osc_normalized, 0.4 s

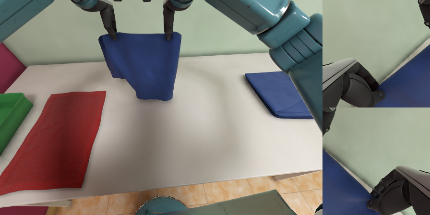R 626 -117 1096, 14 2 -99, 98 -12 14, 1, tips 16 39 124, 20 56 125, 5 55 126. L 648 65 1097, 13 -5 -99, -98 11 -14, 1, tips 17 -42 122, 16 -59 124, 4 -57 124. Base. Head -10 52. Camera 170 -13 1289, 61 -11 -79, -17 -99 0

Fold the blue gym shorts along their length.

[0.000, 0.000, 0.000, 0.000, 0.000, 0.000, 1.00, 0.000, 0.000, 0.000, 0.000, 0.000, 0.000, 0.000, 0.000, 0.000, 0.000, 0.000, 0.000, 0.000, 0.000, 0.000, 1.00, 0.000, 0.000, 0.000, 0.000, 0.000, 0.000, 0.000, 0.000, 0.000, 0.000, 0.000, 0.000, 0.000, 0.000]
